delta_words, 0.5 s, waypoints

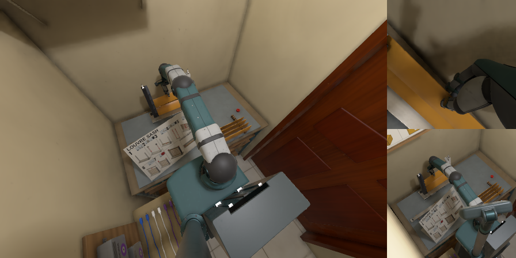R -200 737 754, 22 93 -28, -48 36 80, 1, tips 15 39 125, 24 56 126, 7 55 125. Base. Camera 1695, 0 86 51, 100 0 0

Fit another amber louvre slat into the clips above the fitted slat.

R right 4 down 28 near 6 close 1t500508498i499496499m500496498 B500500500
